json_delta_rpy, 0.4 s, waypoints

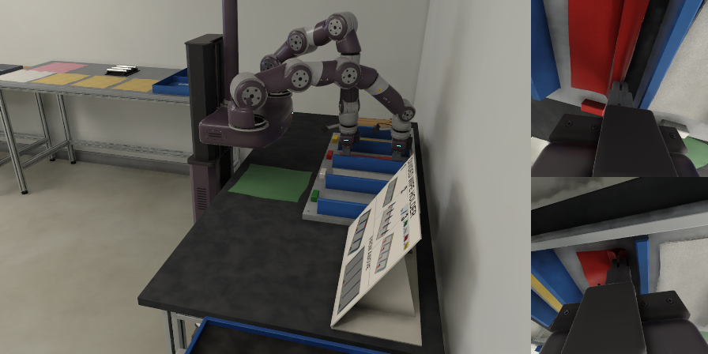R 547 103 884, -1 17 -98, -2 -98 -17, 2. L 363 106 884, 1 17 -99, 0 -99 -17, 2. Base. Camera 465 -1498 1567, -23 87 -44, 97 26 0

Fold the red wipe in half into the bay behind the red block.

{"right": {"position": {"x": 0.5, "y": -0.8, "z": -3.1}, "rotation": {"roll": -0.2, "pitch": -0.1, "yaw": 0.0}, "grip": 0.01}, "left": {"position": {"x": -0.4, "y": -1.3, "z": -4.7}, "rotation": {"roll": -0.1, "pitch": 0.0, "yaw": 0.0}, "grip": 0.01}, "base": {"forward": 0.1, "left": 0.2, "turn_left": 0.0}}
